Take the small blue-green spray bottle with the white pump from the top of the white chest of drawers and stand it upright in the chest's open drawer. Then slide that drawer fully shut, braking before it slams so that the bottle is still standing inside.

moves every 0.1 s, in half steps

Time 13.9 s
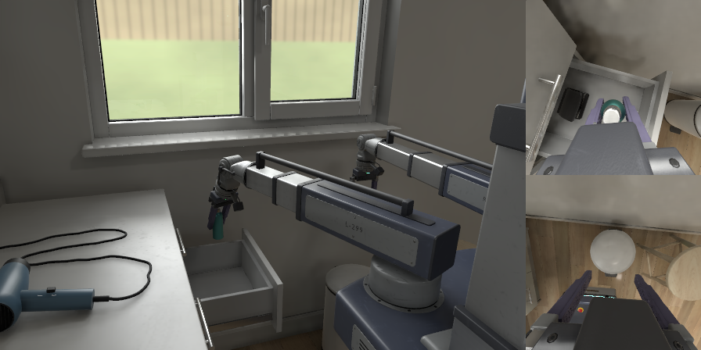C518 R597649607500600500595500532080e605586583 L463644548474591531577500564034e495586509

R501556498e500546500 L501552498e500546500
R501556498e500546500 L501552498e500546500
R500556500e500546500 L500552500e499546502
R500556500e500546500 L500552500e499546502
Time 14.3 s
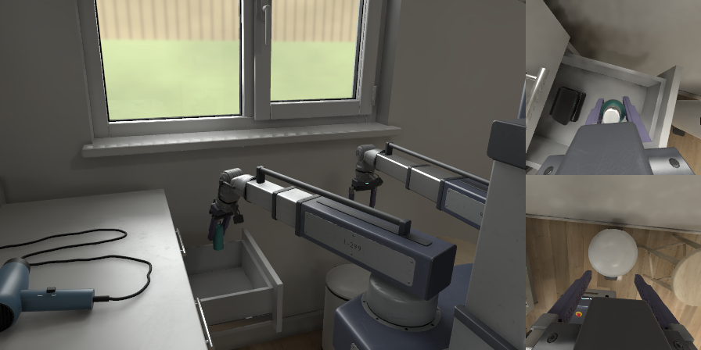C518 R597659607500600500595500532080e605596583 L463654548474591532577500564034e495596509

R500556500e500546500 L501552498e499546502
R501556498e500546500 L501552498e502546501
R501558498e500546500 L501554498e499546502
R500556500e500546500 L500552500e499546502
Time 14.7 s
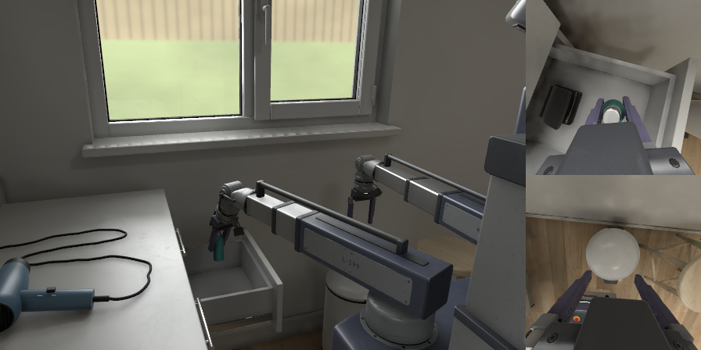C518 R597669607500600500595500532080e605606583 L463664548474591532577500564034e495606509

R502556501e500546500 L500552500e499546502
R502556501e500546500 L500552500e501546503
R501556498e500546500 L501552498e502546501
R501556498e500546500 L501552498e502546501
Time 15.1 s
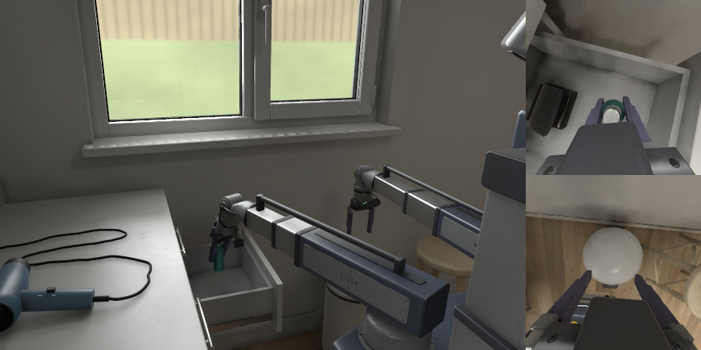C518 R597680607500600500595500532080e605616583 L463675548474591532577500564034e495616509

R500556500e500546500 L500552500e501546503
R500556500e500546500 L500552500e499546502
R500554500e500546500 L500550500e502546501
R501548498e500546500 L501544498e504546498
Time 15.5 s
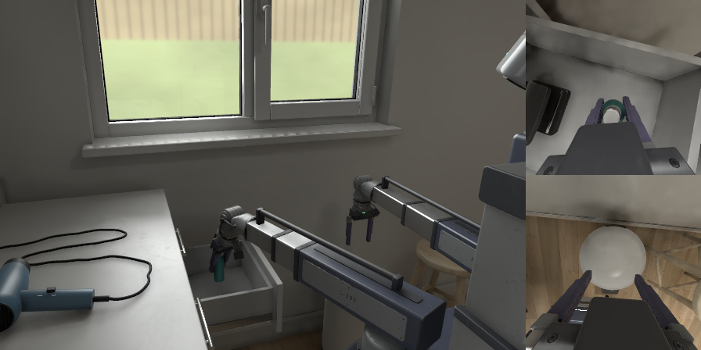C518 R597689607500600500595500532080e605626583 L463684548474591532577500564034e495626509

R500540500e500542500 L501536498e506542494
R500526500e500528500 L501524498e504528498
R500512500e500516500 L500512500e502516501
R501504498 Le501506503
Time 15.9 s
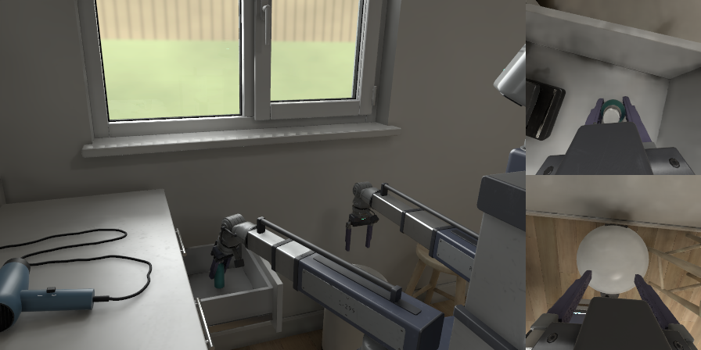C518 R597696607500600500595500532080e605633583 L463690548473591533577500564034e496633508

hold
hold
L500500500500500500527
hold
hold
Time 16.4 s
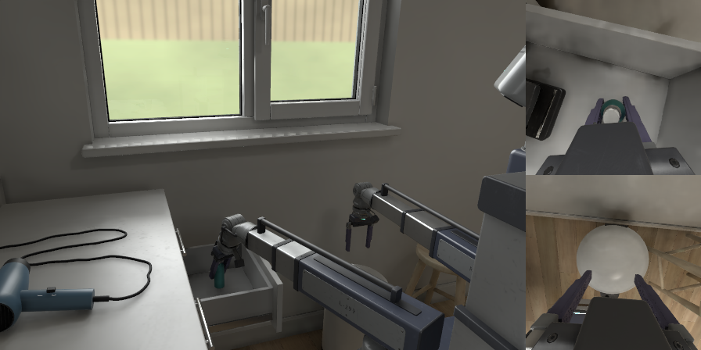C518 R597696607500600500595500532080e605633583 L463690548473591533577500564036e496633508

hold
hold
hold
hold
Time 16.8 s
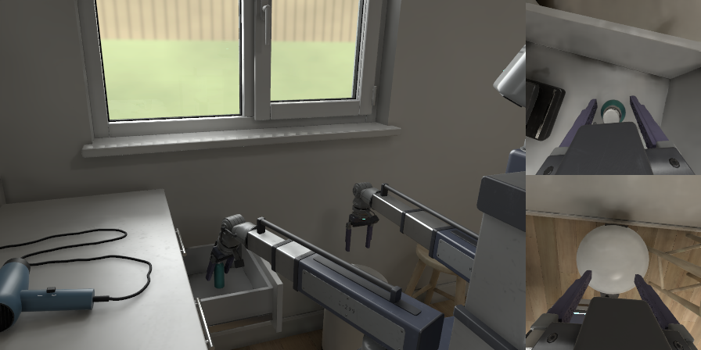C518 R597696607500600500595500532080e605633583 L463690548473591533577500564061e496633508

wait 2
L501494498503500502500
L501490498506500506500
L501480498513500510500
L503468499520500517500
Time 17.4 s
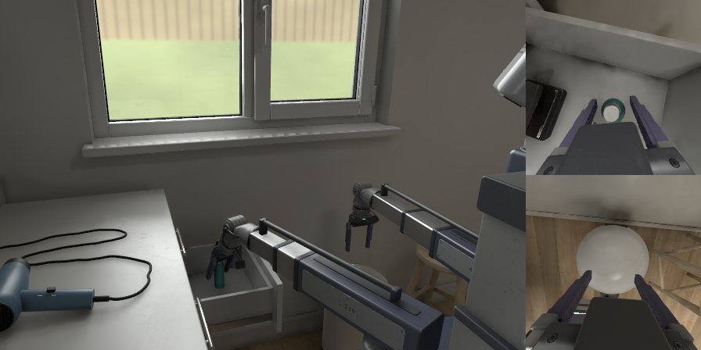C518 R597696607500600500595500532080e605633583 L463688548470588537577500564061e498633505

L501452498530500524500
L500436500536500529500
L495420504541500533500
L494406510543500536500
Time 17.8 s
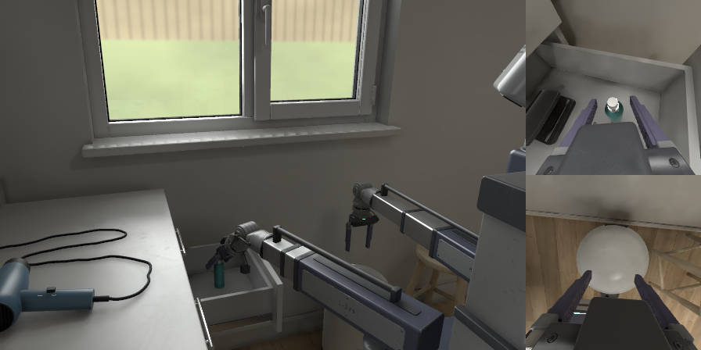C518 R597696607500600500595500532080e605633583 L463676548454569556577500564061e508633494

L489394514545500538500
L489386517546500536495
L499388521543502534500
L516396524538504531482
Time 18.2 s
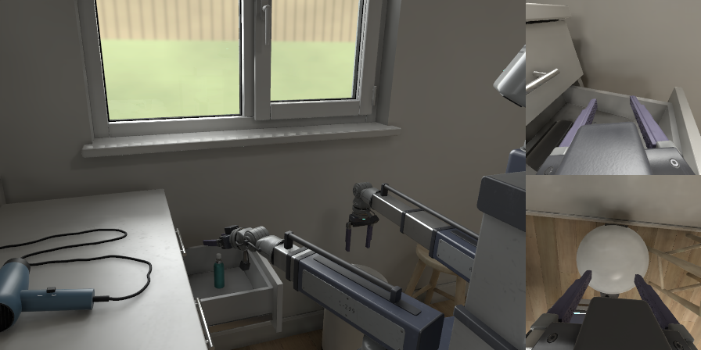C518 R597696607500600500595500532080e605633583 L461657551441538571577500564061e514633486

R500498500 L543422529528508522500
L569448534519514514468
L590474537508518505500
L602492538502518501470
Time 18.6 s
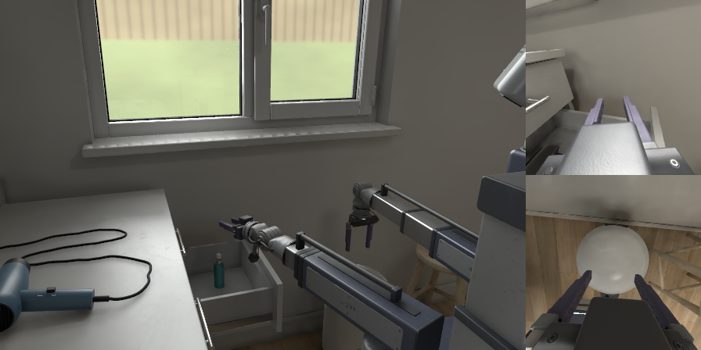C518 R597696607500600500595500532080e605633583 L474644558444517581582500557032e523633486

L606502538498518499500
L605504535497518498483
L595512529495516497500
L581520522492510495495
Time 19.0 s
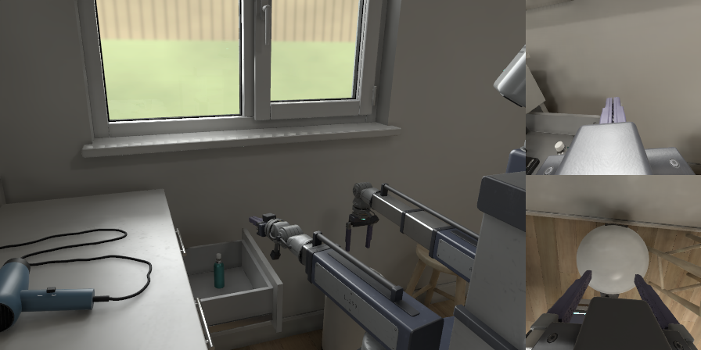C518 R597696607500600500595500532080e605633583 L493645564453518587588500547001e535633488

L565538510484502492500
L554556496475494487500
L550574484468488483500
L550586477462484478500
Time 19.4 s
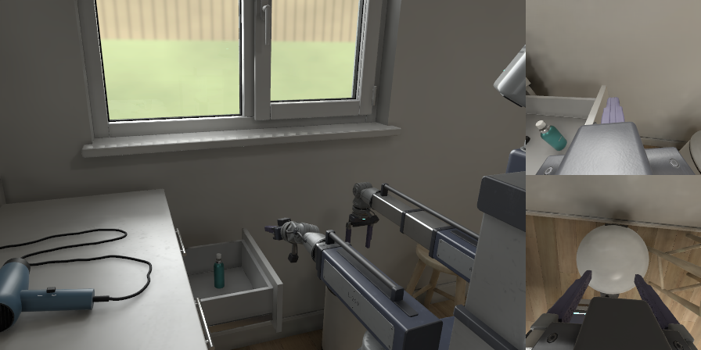C518 R597696607500600500595500532080e605633583 L507656565454536581587500549000e544633491

L549592474459478475500
L546592472457474471500
L536582473461468471500
L524570473466464472500
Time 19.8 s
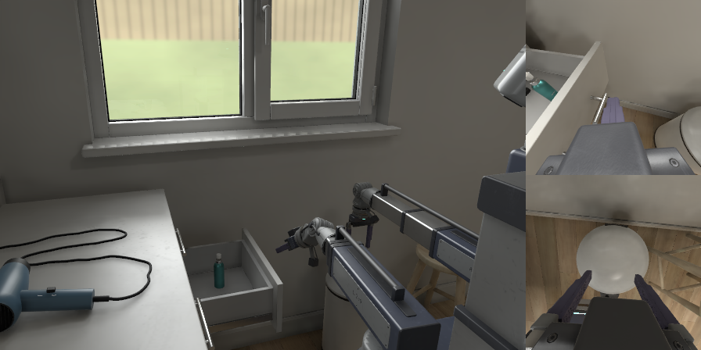C518 R597696607500600500595500532080e605633583 L515672560452563561578500562000e552633499

L511560474470458472500
L503552476474454470500
L500544477479454470500
L502538478481456469500
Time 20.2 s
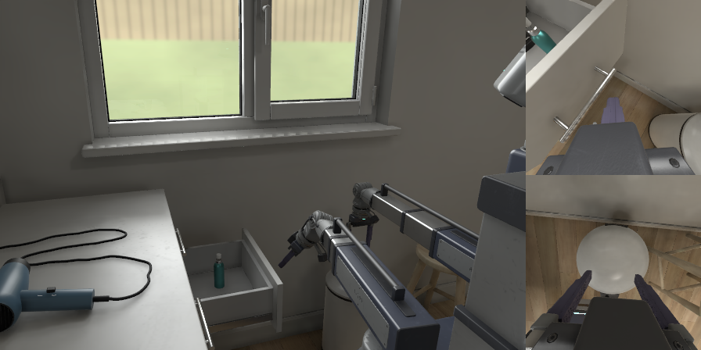C518 R597696607500600500595500532080e605633583 L518685555453582532556499583000e552633512

L503530480484460473500
L502522485489466476500
L503514492493478484500
L501506494496486491500
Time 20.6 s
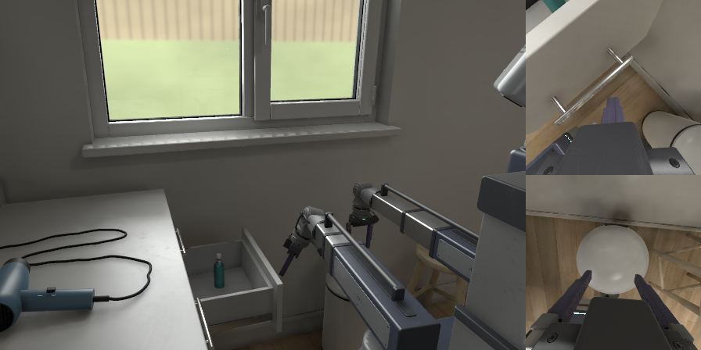C518 R597696607500600500595500532080e605633583 L518691552463592512530500595000e547633520

hold
L501498498499498497500
L500498500
hold
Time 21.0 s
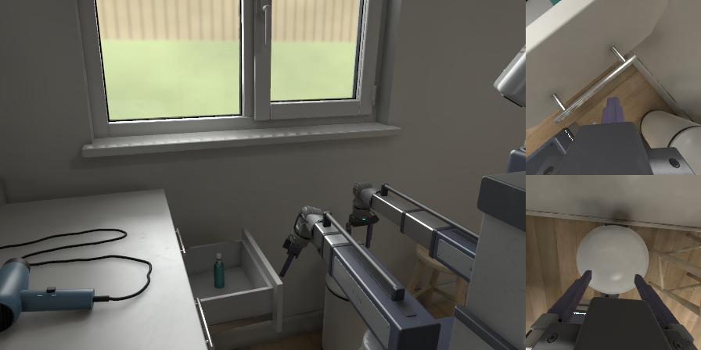C518 R597696607500600500595500532080e605633583 L519692551465593510527500596000e546633521

hold
L497496498500496500500
L490496496502492501500
L481496493502486501500
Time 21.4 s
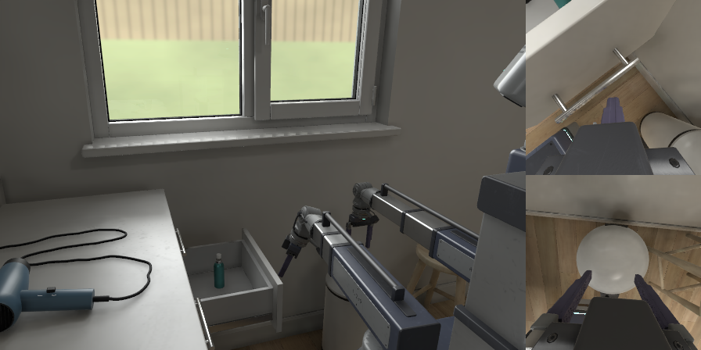C518 R597696607500600500595500532080e605633583 L518691551464593509525500597000e546633521

L474496489501480503500
L470496488501476503500
L467496489501476503500
L460496485501480503500
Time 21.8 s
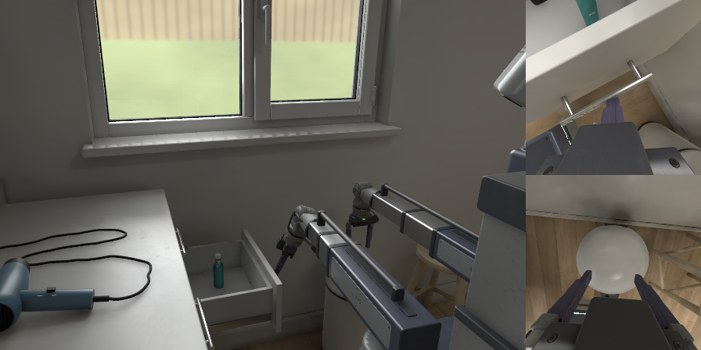C518 R597696607500600500595500532080e605633583 L512691549462593504509500600000e542633522

L446496480499482502500
L430496473499482502500
L418496470500480500500
L409496464500478500500
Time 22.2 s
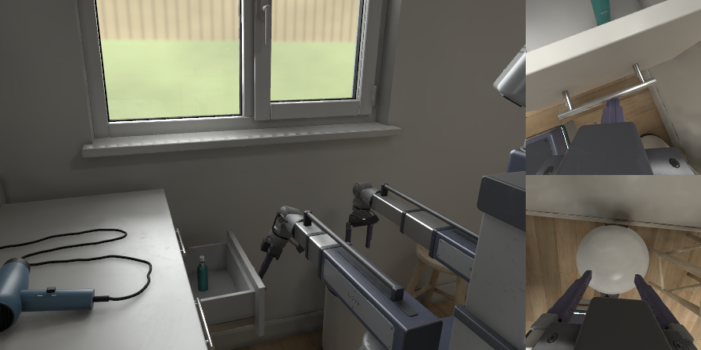C518 R597696607500600500595500532080e605633583 L497691544462593498494499600000e532633522

L406496462499478502500
L404496461499478502500
L404496461499478502500
L403496463499484502500
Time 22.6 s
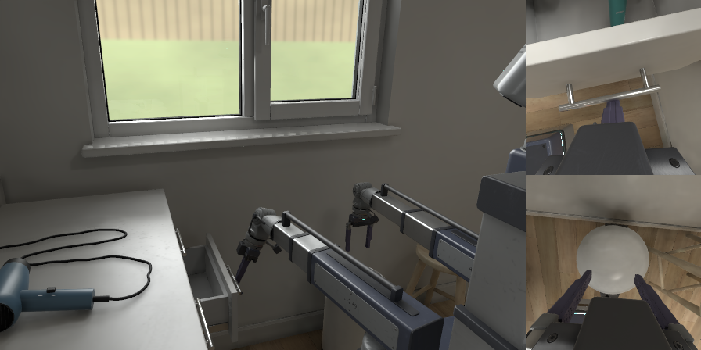C518 R597696607500600500595500532080e605633583 L477691537463592492478499598000e515633520

L402496465
L404496466
L405496467
L416496469
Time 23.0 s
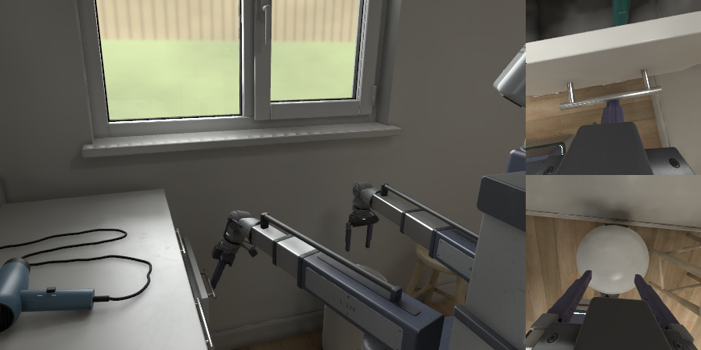C518 R597696607500600500595500532080e605633583 L458691530463592492477500597000e499633516

L427496473
L444496479
L457496485
L467496489
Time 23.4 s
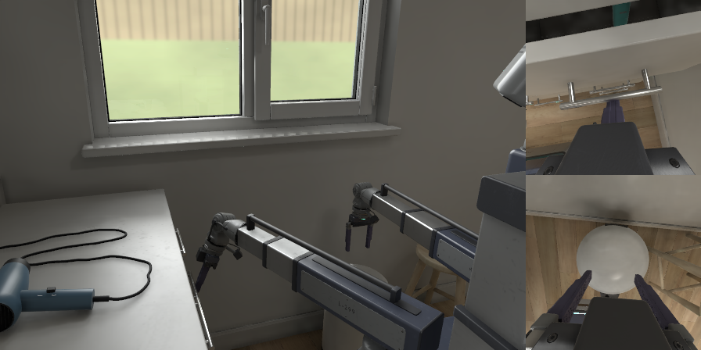C518 R597696607500600500595500532080e605633583 L448691526463592491477500597000e488633513

L471496489
L475496491500500500500
L479496492
L483496494
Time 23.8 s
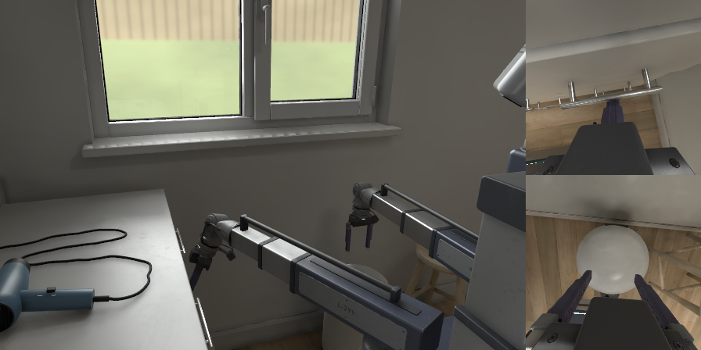C518 R597696607500600500595500532080e605633583 L443691525463592491477500597000e484633512

L486496496
L489496495
L490496496
hold
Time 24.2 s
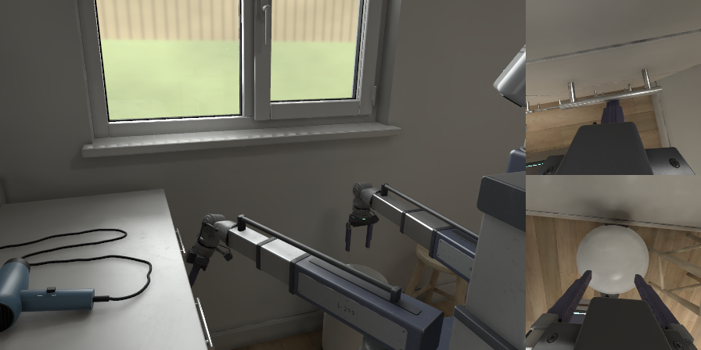C518 R597696607500600500595500532080e605633583 L441691524463592491477500597000e482633511

L494496499
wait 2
L502496501500500500540
L511496505500500500540
L530496509500500500540
L545496514500500500540
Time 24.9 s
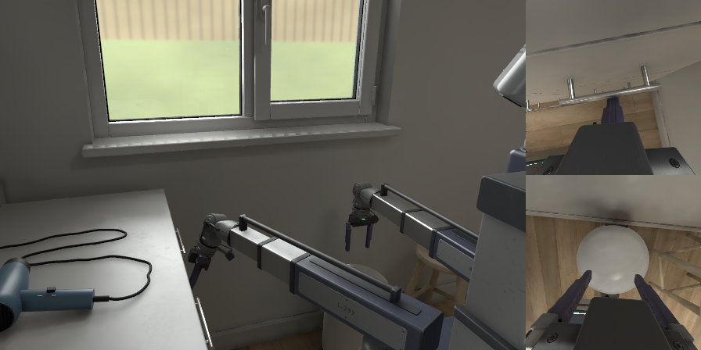C518 R597696607500600500595500532080e605633583 L443691525463592491477500597000e484633512

L559496518500500500540
L564498519500500500540
L561498519500500500540
L553498517500500500540
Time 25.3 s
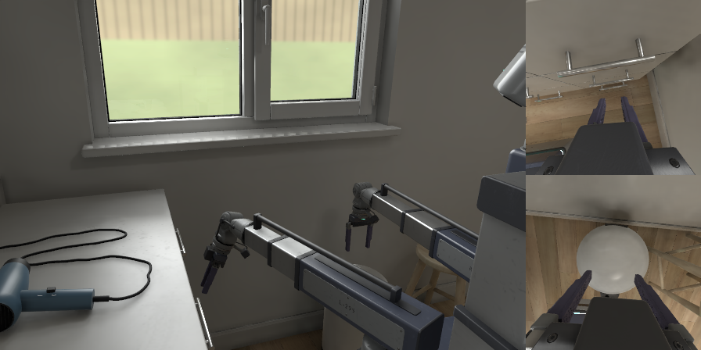C518 R597696607500600500595500532080e605633583 L454691528462592491477500597028e495633515

R500498500 L539498513500500500540
L524498508500500500538
L511498502
hold
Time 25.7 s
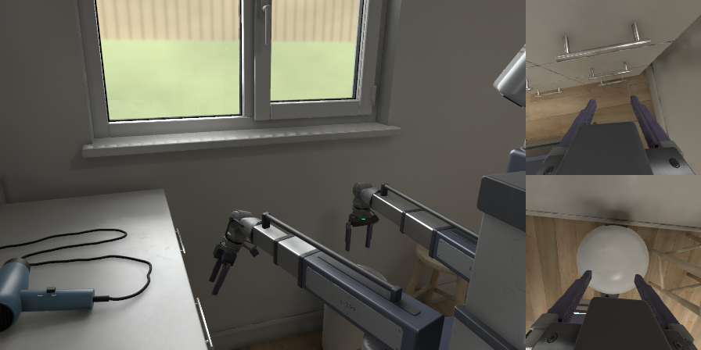C518 R597696607500600500595500532080e605633583 L462691531462592491477500597069e500633516

hold
hold
L500498500
hold
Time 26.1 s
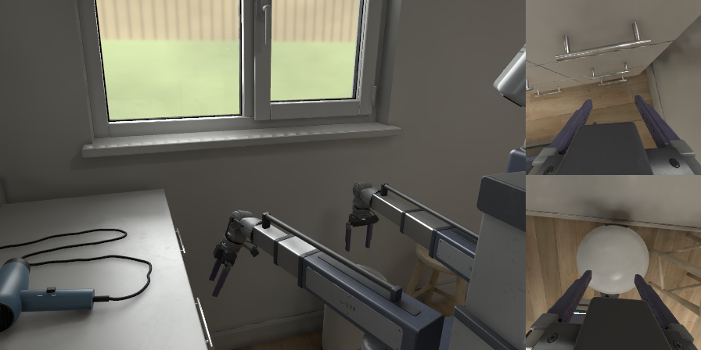C518 R597696607500600500595500532080e605633583 L462691531462592491477500597080e500633516

hold
hold
hold
hold
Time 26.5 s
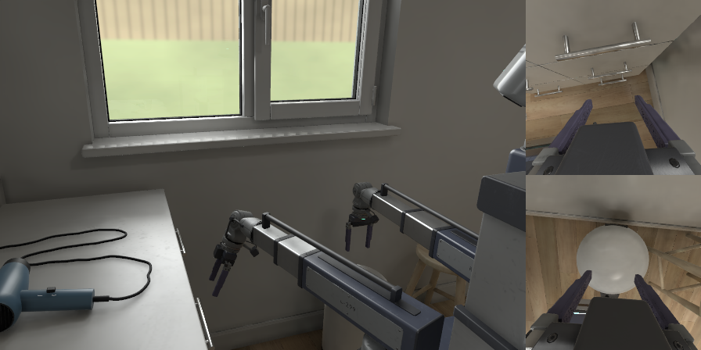C518 R597696607500600500595500532080e605633583 L462691531462592491477500597080e500633516

hold
hold
hold
hold
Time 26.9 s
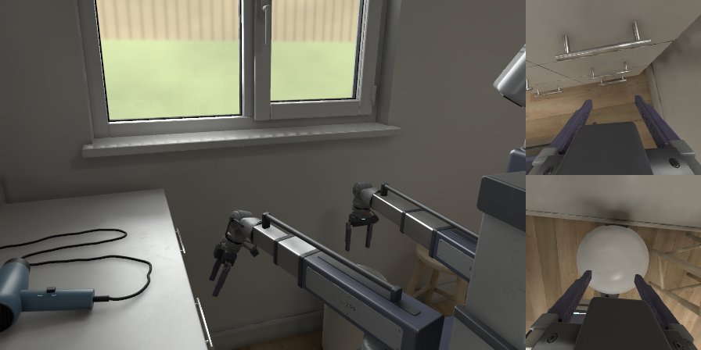C518 R597696607500600500595500532080e605633583 L462691531462592491477500597080e500633516

done
